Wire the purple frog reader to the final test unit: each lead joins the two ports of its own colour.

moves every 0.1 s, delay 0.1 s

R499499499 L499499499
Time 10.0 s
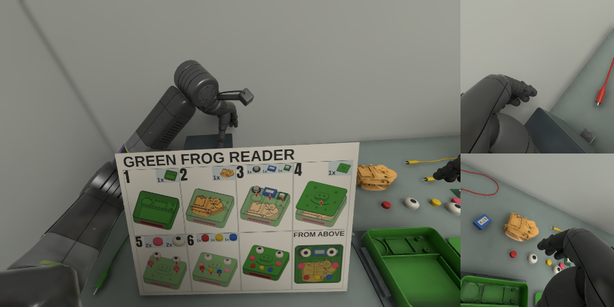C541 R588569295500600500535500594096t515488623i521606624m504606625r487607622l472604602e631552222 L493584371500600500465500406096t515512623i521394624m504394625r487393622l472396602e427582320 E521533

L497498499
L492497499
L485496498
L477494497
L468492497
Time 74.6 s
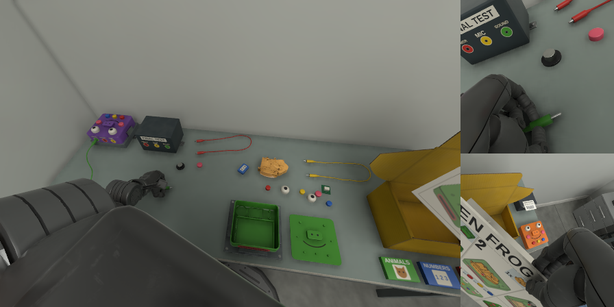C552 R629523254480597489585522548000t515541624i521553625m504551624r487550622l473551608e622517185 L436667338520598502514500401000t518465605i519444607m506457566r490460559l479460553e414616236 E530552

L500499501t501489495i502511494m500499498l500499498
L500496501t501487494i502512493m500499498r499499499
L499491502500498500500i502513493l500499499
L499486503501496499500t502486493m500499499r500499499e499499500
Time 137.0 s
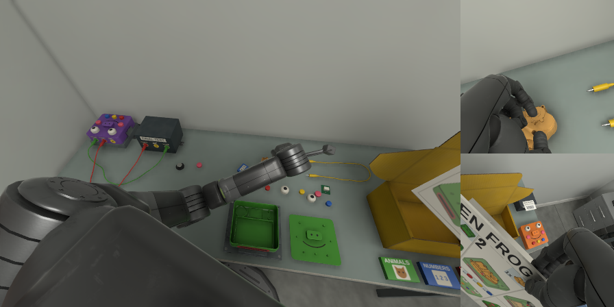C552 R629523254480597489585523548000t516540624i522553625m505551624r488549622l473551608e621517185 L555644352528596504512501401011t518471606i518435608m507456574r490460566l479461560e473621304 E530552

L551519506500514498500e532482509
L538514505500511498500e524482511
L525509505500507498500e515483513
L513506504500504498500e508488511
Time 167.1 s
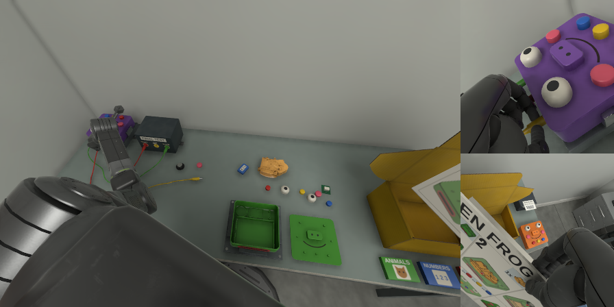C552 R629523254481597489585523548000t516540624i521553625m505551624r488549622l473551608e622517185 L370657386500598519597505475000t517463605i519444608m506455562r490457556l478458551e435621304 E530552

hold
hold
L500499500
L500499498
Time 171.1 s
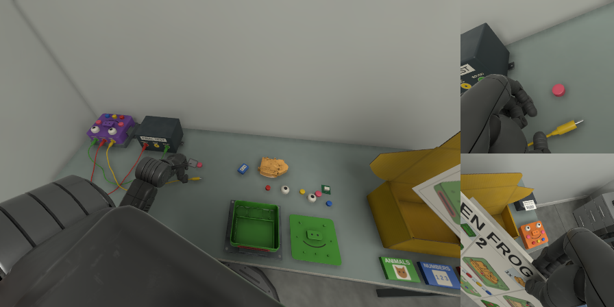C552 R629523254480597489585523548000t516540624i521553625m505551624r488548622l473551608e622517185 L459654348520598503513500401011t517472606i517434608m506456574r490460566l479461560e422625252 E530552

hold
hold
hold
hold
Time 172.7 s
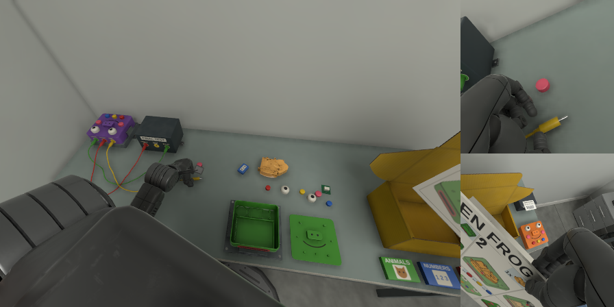C552 R629523254480597489585522548000t516540624i521553625m505551624r488548622l473551608e622517185 L463663348520598502509500400011t517472606i517434608m506456574r490460566l479461560e424626251 E530552

L501510501
L500506501
hold
hold
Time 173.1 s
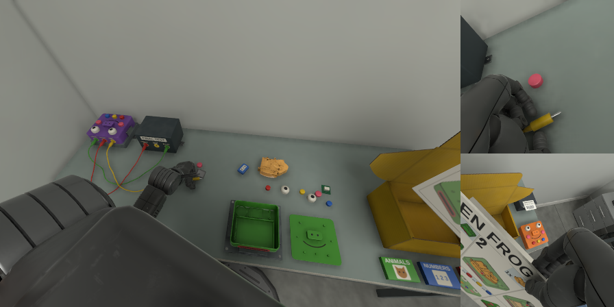C552 R629523254480597489585522548000t516540624i521553625m505551624r488548622l473551608e622518185 L464667348520598502508500400011t517472606i517435608m506456574r490460566l479461560e423625252 E530552

Lt500498500i500503500
Lt501495500i501505500
Li501505500
Li500505500
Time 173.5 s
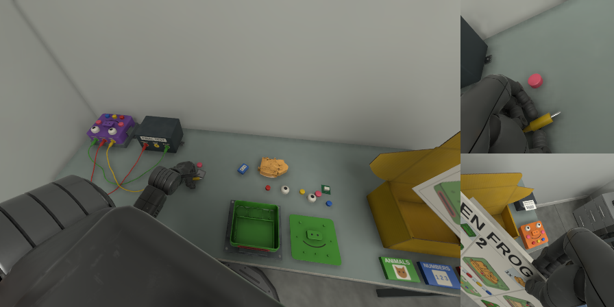C552 R629523254480597489585522548000t516540624i521553625m505551624r488548622l473551608e622518185 L464667348520598502508500400007t518469606i518438608m506456574r490460566l479461560e423626252 E530552

L499501501i500505500
Lt499498500i500505500
Li500500501
Lt500499499i500502499l500500499
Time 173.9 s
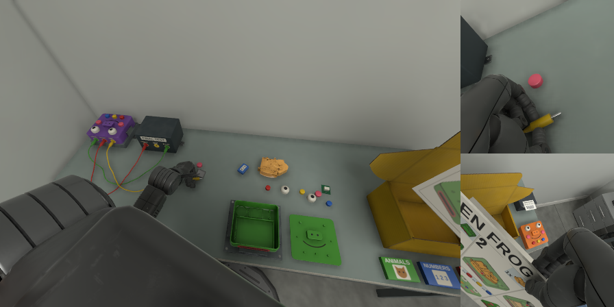C552 R629523254480597489585522548000t516540624i521553625m505551624r488548622l473551608e622518185 L464667348520598502508500400002t518467606i518443608m506456574r490460566l479461560e423625252 E530552

Lt501496498i501504497m500500497r500500497l501500498
Lt501494497i501507496l501500497
Li501506497m500500497r500500497
Lt500493497i501507497m500500497r500500497l501499497
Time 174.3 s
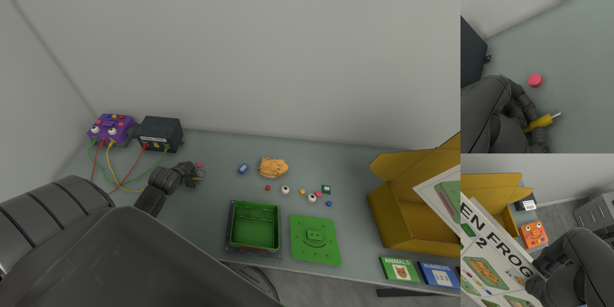C552 R629523254480597489585522548000t516540624i521553625m505551624r488548622l473551608e622518185 L464667348520598502508500400001t518466605i519444607m506456572r490460564l479461558e423625252 E530552

Lm500500497r500500497
Lm500500497r500500497l500500498
Lt501493497m500500497r500500497l500500498
Lt501495498i501506498m500500497l500500498
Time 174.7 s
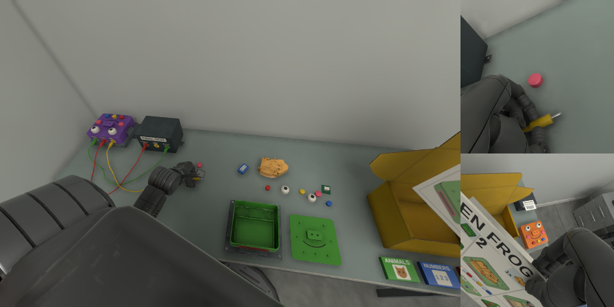C552 R629523254480597489585522548000t516540624i521553625m505551624r488548622l473551608e622517185 L464667348520598502509500400000t518465605i519444607m507456568r490460560l479461554e423625252 E530552

Lt501497499i501504499m500500497r500499498l500499498
Lt500497499m500499498
L500500501t500494497i501506497r499498499l500499499
L500497501t501491495i502509495l500499500
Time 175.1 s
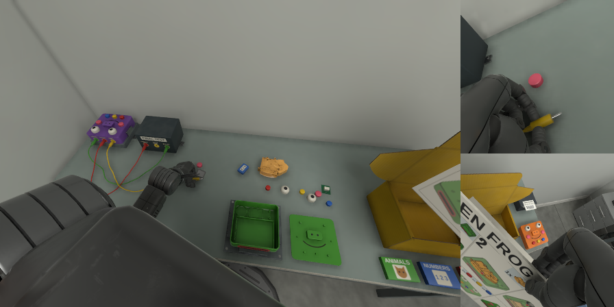C552 R629523254480597489585522548000t516540624i521553625m505551624r488548622l473551608e622517185 L464667348520598502509500400001t518466606i519444608m507456564r491459558l479460552e423625252 E530552

L498492501500499500500t501489495i502510494m500500499l500499499
L494485501500496500500t501494497i501506496r500499499
L487478500500491500500t501495498i499505497e498498498
L480472499500485500500r500499499e493497499
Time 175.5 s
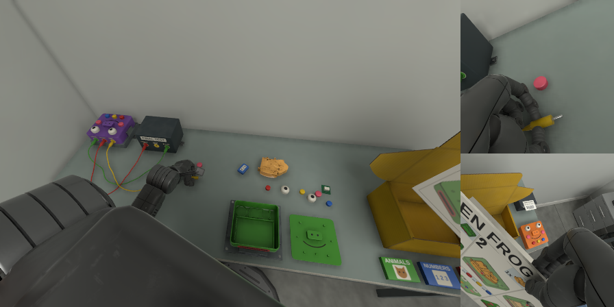C552 R629523254480597489585523548000t516540624i521553625m505551624r488548622l473551608e622517185 L462663348520598503512500401000t518465606i520444607m507455563r490458557l478459551e423625251 E530552

L472467499500478500500e498499498
L464464498500472500500e499500500
L460464499499468500500t501493497i501507497e501501505
L457469502499466500500t501492496i501508496e506504511
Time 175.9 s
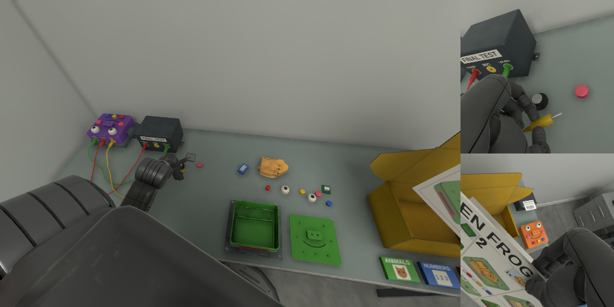C552 R629523254480597489585523548000t516540624i521553625m505551624r488548622l473551608e622517185 L453652348519598508536500407001t518465606i519444607m507455563r490457556l478459551e422625251 E530552

L457477508499465500500t501490495i502509495e516509518
L459490514499465500500t501489494i502510494e522512525
L462503522499465501500t502488493i503512493e517510532
L463515529499465501500t502487493e516508538
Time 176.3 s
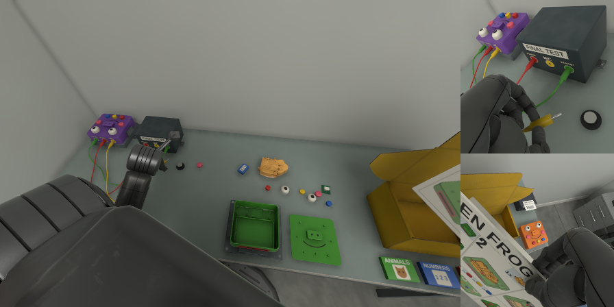C552 R629523254480597489585522548000t516540624i521553625m505551624r488548622l473551608e622518185 L435643351514598516577499437000t518465605i519444607m507456563r490457556l478459551e427628256 E530552

L465523534499466501500t502486493i503513493m500499499e518506541
L470526534499470500500e521505540
L477525532500475500500e518502537
L484522528500482501500
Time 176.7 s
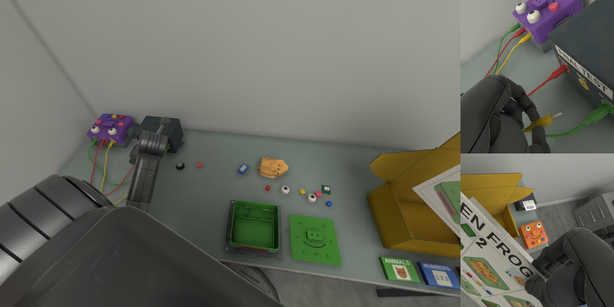C552 R629523254480597489585522548000t516540624i521553625m505551624r488548622l473551608e622518185 L422651363506598519597499475000t518465606i519445608m507455562r490457556l478459551e434630271 E530552

L491516524500488501500
L496510519
L499506514500498500500t501488494i502511493
L500504509t501492497i501508496
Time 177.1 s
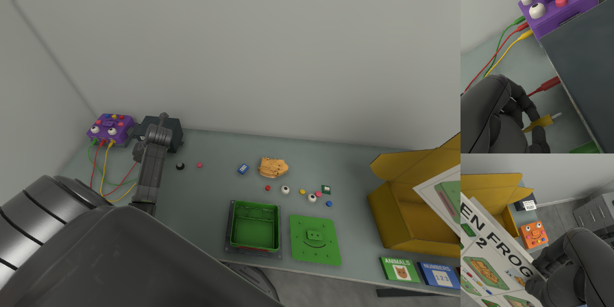C552 R629523254480597489585523548000t516540624i521553625m505551624r488548622l473551608e622518185 L418657371503598519599500489000t518465606i519445608m507455562r490457556l478459551e438630282 E530552

L501502506t501494498i500506497
Lt502494497
hold
hold
